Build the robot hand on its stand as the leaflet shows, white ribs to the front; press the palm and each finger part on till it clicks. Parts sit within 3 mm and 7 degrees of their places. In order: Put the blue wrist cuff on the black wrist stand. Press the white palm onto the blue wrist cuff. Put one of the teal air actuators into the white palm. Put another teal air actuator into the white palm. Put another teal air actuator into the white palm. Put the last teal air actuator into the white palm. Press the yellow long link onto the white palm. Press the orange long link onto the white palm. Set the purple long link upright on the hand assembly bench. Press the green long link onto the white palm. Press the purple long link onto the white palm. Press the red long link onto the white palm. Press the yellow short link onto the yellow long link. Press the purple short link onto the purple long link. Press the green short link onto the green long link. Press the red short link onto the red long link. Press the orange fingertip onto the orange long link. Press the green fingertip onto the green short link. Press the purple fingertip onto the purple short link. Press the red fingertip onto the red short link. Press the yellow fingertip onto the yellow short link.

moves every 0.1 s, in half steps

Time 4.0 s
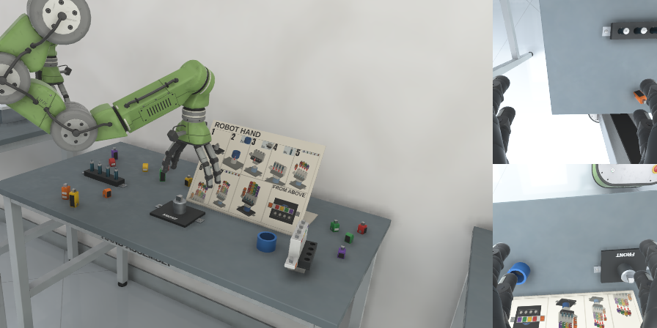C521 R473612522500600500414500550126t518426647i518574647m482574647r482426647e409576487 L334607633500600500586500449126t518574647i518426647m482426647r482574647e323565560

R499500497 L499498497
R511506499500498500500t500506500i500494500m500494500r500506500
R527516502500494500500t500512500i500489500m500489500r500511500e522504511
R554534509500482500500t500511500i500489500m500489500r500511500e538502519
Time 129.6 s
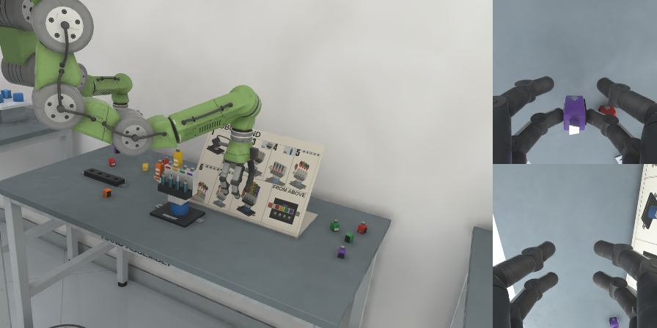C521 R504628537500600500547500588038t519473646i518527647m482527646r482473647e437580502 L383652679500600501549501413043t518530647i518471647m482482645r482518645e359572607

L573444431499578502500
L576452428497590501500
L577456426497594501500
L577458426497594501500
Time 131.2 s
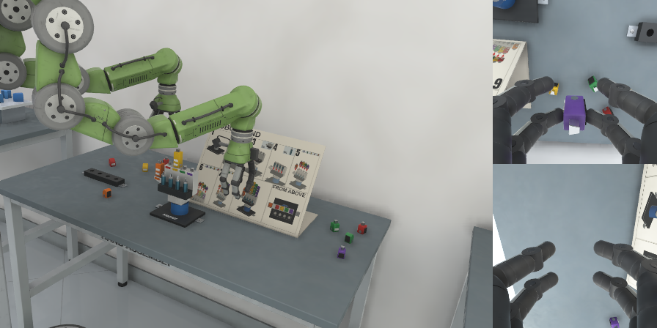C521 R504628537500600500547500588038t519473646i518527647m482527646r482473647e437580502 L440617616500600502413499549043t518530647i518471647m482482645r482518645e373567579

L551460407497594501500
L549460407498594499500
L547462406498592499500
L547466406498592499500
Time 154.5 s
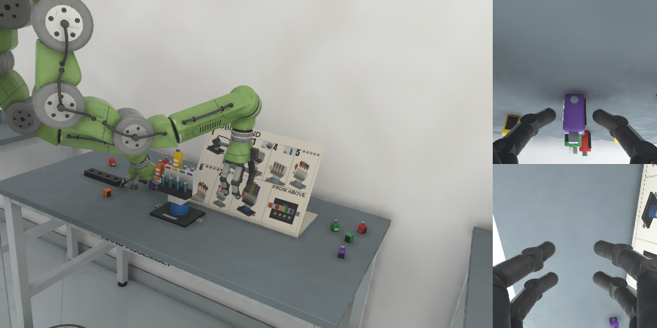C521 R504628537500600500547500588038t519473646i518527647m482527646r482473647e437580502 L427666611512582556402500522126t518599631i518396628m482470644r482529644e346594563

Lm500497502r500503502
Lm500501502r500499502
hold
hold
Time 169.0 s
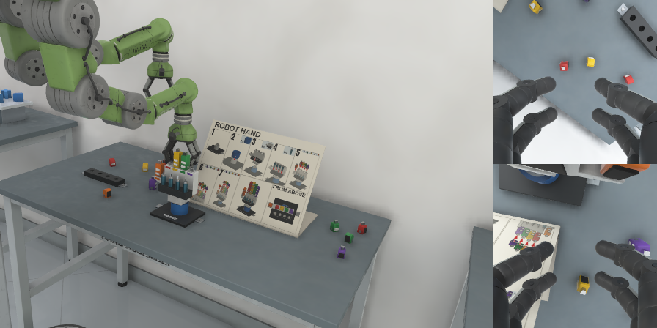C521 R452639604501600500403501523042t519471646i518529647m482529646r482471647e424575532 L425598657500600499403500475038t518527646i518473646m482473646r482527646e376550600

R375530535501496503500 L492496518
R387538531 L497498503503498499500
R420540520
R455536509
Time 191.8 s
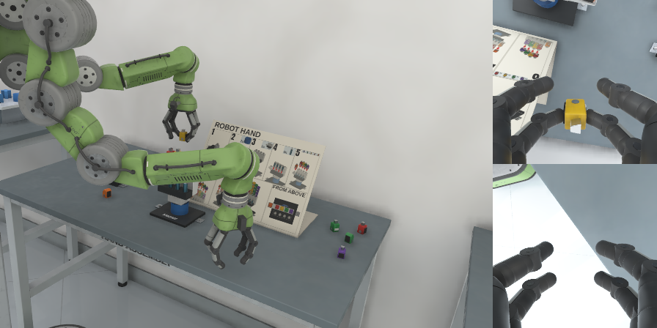C521 R503650483500600500588500547042t519471646i518529647m482529646r482471646e426593485 L453613609499600501402499519043t518529646i518471646m482483644r482517644e383563579

L495438452497418501500
L493442456497430501500e494464485
L495454465497450501500e499482489
L495466475497470501500e502492492
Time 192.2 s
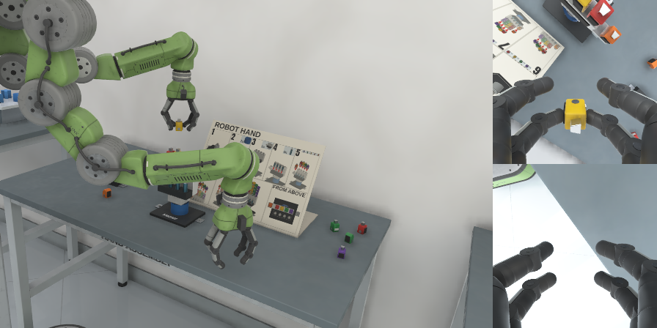C521 R503650483500600500588500547042t519471646i518529647m482529646r482471646e426593485 L452603601499600500403499476043t518529646i518471646m482483644r482517644e382556576

L496482486499486502500e505496497
L497492495500496500500e503496499
hold
hold
hold
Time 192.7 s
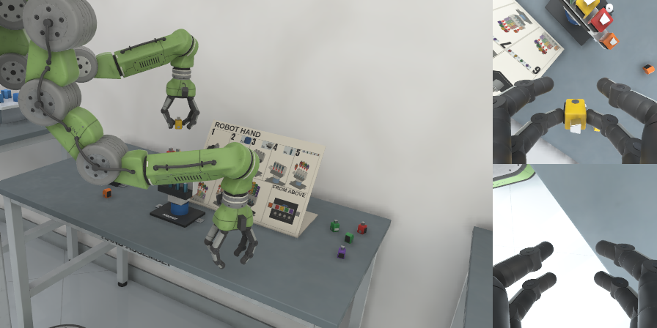C521 R503650483500600500588500547042t519471646i518529647m482529646r482471646e426593485 L453601600499600500404499473043t518529646i518471646m482483644r482517644e382556575

hold
B500499501
B500494505
B499487512
L499500497 B498480519
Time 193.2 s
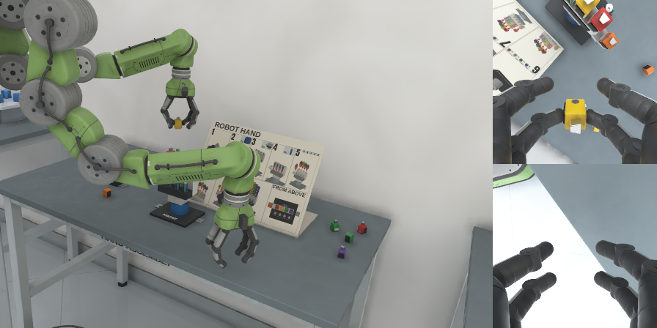C521 R504649484500600500588500548042t519471646i518529647m482529646r482471646e428593484 L452601600499600499404499471043t518529646i518471646m482483644r482517644e382556574

B497473524
B497467530
B497461535
B497456540
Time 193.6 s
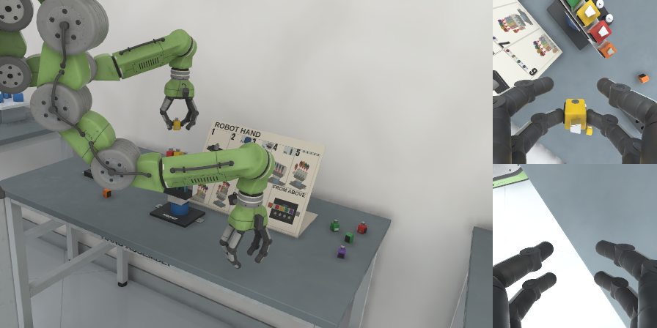C521 R514650485500600500583500555042t519471646i518529647m482529646r482471646e437593479 L452601596499600500407499464043t518529646i518471646m482483644r482517644e384556565

B497450545
B497446549
B497442553
B496439555
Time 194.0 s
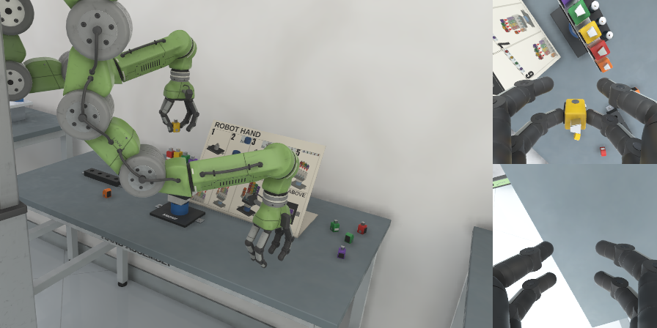C521 R529650489500600500575500566042t519471646i518529647m482529646r482471646e454593473 L453601591499600499413499451043t518529646i518471646m482483644r482517644e390556551

B496437557
B496435559
B497434560
B497434560
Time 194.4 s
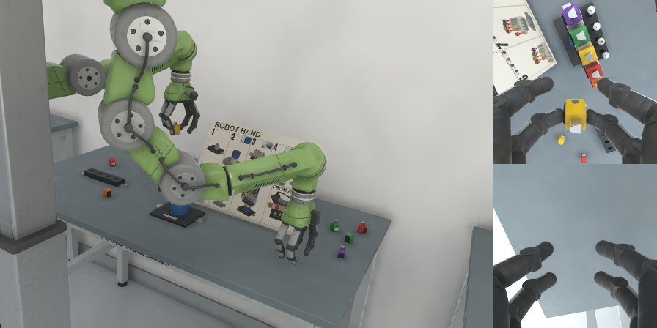C521 R547650497500600500563500578042t519471646i518529647m482529646r482471646e475593468 L454601584499600499422499437043t518529646i518471646m482483644r482517644e399556534

B497435558
B496436557
B496439555
B497442553
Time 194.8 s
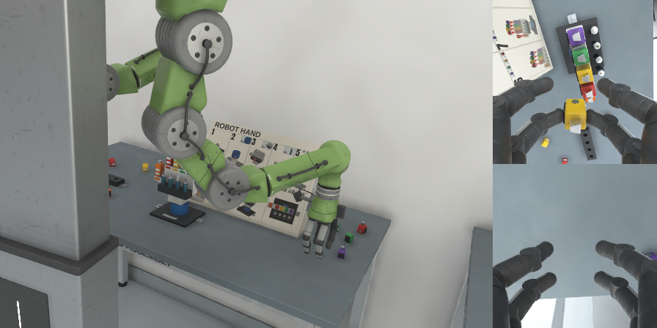C521 R563650507499600500549500587042t519471646i518529647m482529646r482471646e497593467 L458601578499600499433499425043t518529646i518471646m482483644r482517644e411556519

B497445550
B497450546
B497455542
B497460536
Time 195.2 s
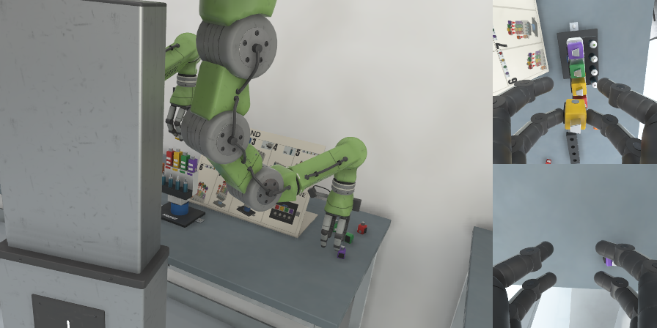C521 R574650517500600500537500593042t519471646i518529647m482529646r482471646e514593469 L461601573499600499444499417043t518529646i518471646m482483644r482517644e422556509

B497466530
B498472525
B498479520
B498486513
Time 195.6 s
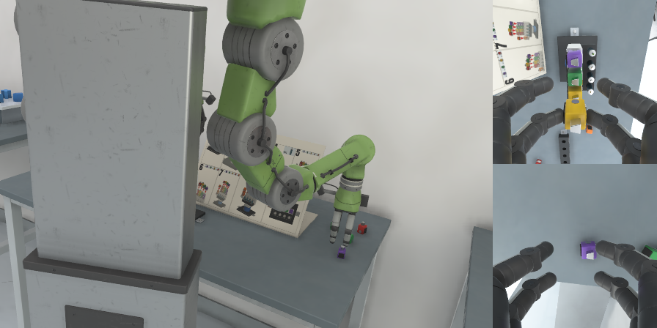C521 R580650524500600500530500595042t519471646i518529647m482529646r482471646e524593471 L463601571499600499450499413043t518529646i518471646m482483644r482517644e429556504

B499494506
hold
hold
hold
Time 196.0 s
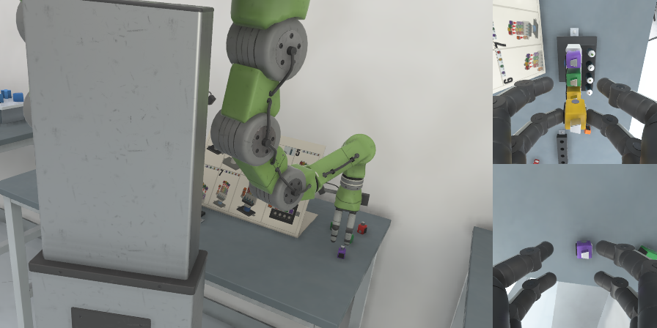C521 R580650525500600500529500596042t519471646i518529647m482529646r482471646e525593471 L462601571500600499451499413043t518529646i518471646m482483644r482517644e430556503

hold
hold
L495506503500498500500
L487514508500496500500
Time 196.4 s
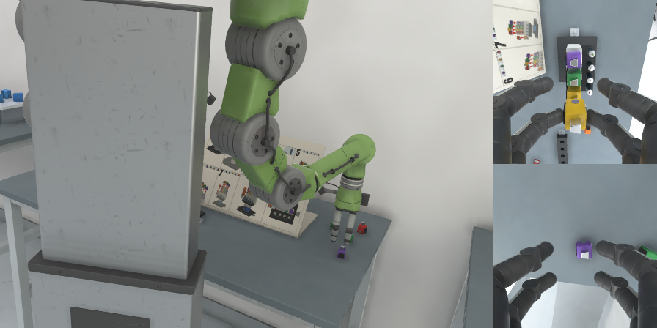C521 R581650525500600500529500596042t519471646i518529647m482529646r482471646e525593471 L462602571499600499452499412043t518529646i518471646m482483644r482517644e430556504

L485522508
L491522503
L494514498
hold
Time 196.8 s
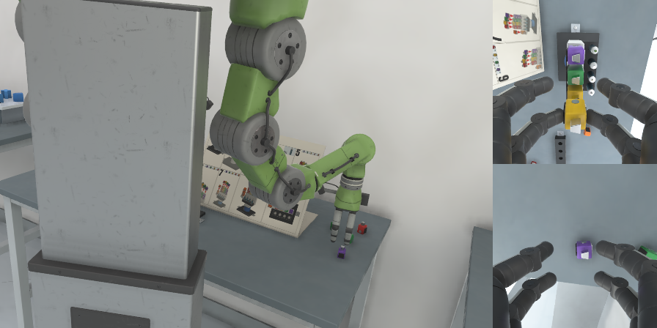C521 R580650525500600500529500596042t519471646i518529647m482529646r482471646e525593471 L461606572500600499453499412043t518529646i518471646m482483644r482517644e429558504

hold
hold
R496512505 L498504499500498500500
R494530511500498500500 L496510501
